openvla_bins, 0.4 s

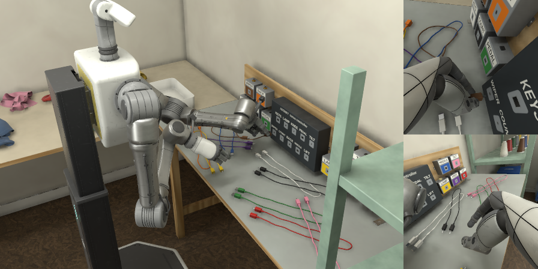R 91 83 1778, 56 34 75, 66 36 -66, 12, tips 15 31 134, 17 70 136, 7 47 80, -11 44 71. L 289 -4 1993, 73 58 37, 43 4 -90, 2, tips 16 -38 134, 17 -62 135, 7 -49 67, -11 -47 59. Base. Camera 1916, -4 -86 -52

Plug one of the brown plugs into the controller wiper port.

128 128 128 128 128 128 30 128 128 128 128 128 128 128 128 128 128 128 128 128 128 129 128 128 128 0 128 128 128 128 128 128 128 128 128 128 128 128 128 128 128
